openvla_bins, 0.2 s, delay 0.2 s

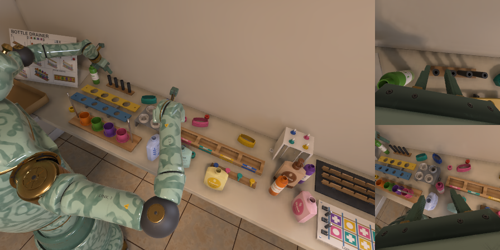R -78 -29 847, -11 3 99, 99 -1 11, 61. L -499 -340 1317, 18 33 93, 83 45 -32, 36. Base. Camera 902, 8 -67 -74

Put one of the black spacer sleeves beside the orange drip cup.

128 128 128 128 128 128 143 127 131 131 128 128 128 83 128 128 128
